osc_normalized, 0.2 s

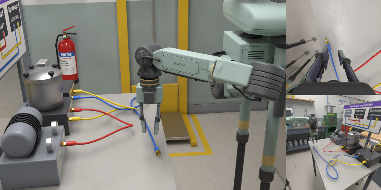R 526 144 948, 2 9 -100, 99 -14 1, 29. Base. Camera 589 1200 1503, -4 -92 -38, -100 5 -3

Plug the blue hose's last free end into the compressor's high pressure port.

[-0.085, -0.002, -0.098, -0.012, 0.002, 0.199, 0.52, 0.000, 0.000, 0.000]
